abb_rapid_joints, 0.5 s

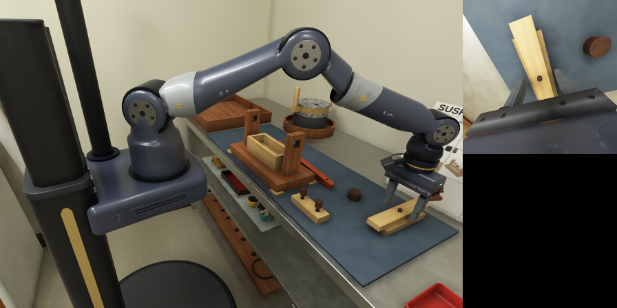R joints 40 73 37 0 70 -33, 557 -413 52, 0 0 -100, 11 99 0, 60. Torso joints 532. Base. Camera -109 -616 471, 49 74 -46, 84 -54 2
MoveAbsJ [39.7,73.4,36.8,0.0,69.8,-33.3], vmax, fine, tool0;
g_MoveTo 60.2;
Set_torso [531.7];
Set_base [0.0,0.0,0.0];

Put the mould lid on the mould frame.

MoveAbsJ [39.8,74.6,36.6,0.0,68.8,-33.3], vmax, fine, tool0;
g_MoveTo 20.3;
Set_base [0.0,0.1,0.0];
